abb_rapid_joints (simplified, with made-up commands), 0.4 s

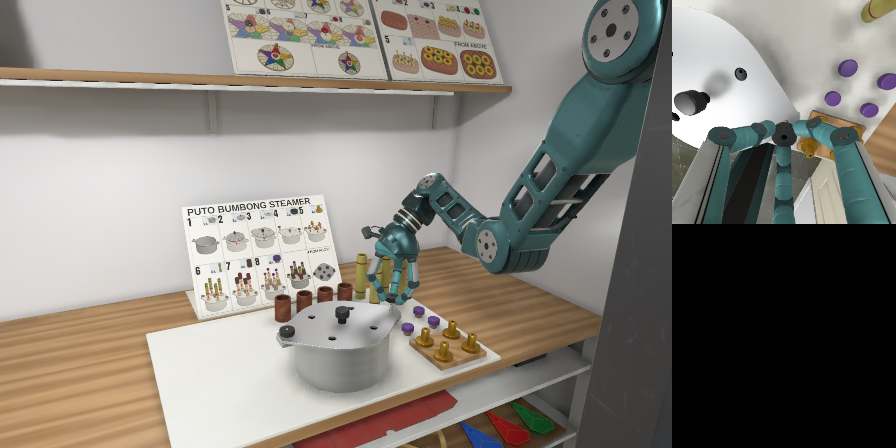R joints -13 25 79 45 -101 102, 480 184 147, -6 6 -100, 20 -98 -7, 24, tips 0 -20 152, 18 10 152, -18 10 152. Torso joints 824. Base. Camera -419 351 573, 96 -4 -28, -4 -100 2
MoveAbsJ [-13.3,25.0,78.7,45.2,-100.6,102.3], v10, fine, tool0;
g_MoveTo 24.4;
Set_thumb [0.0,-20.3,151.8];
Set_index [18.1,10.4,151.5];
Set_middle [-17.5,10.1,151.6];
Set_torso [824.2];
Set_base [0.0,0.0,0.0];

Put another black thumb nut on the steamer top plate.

MoveAbsJ [-13.3,24.9,76.2,44.9,-98.8,100.5], v40, fine, tool0;
g_MoveTo 8.9;
Set_thumb [0.0,-13.3,148.8];
Set_index [10.0,5.4,147.5];
Set_middle [-8.5,5.1,147.6];
